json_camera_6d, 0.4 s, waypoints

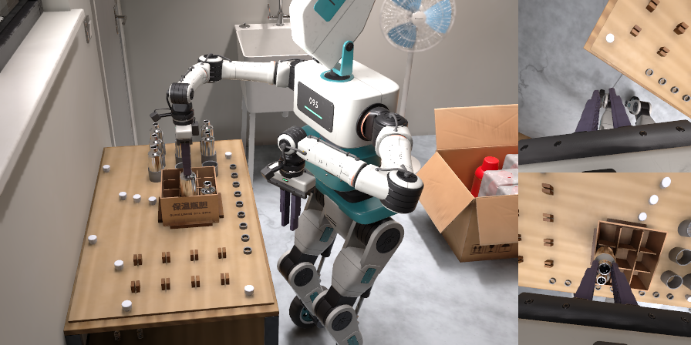R -230 -13 1839, 1 86 52, -13 -51 85, 27. L 85 140 1590, 0 86 52, -75 -34 57, 20. Base. Camera 1145, 0 -86 -51
{"right": {"position": [-0.230, -0.013, 1.839], "rotation": [-0.991, 0.072, -0.108, -0.130, -0.510, 0.850], "gripper": 0.027}, "left": {"position": [0.085, 0.140, 1.590], "rotation": [-0.666, 0.385, -0.639, -0.746, -0.344, 0.571], "gripper": 0.020}, "base": [0.000, 0.000, 0.000]}

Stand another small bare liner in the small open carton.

{"right": {"position": [-0.230, 0.025, 1.863], "rotation": [-0.992, 0.071, -0.108, -0.129, -0.510, 0.850], "gripper": 0.023}, "left": {"position": [0.085, 0.140, 1.589], "rotation": [-0.673, 0.383, -0.633, -0.740, -0.348, 0.576], "gripper": 0.020}, "base": [0.000, 0.000, 0.000]}
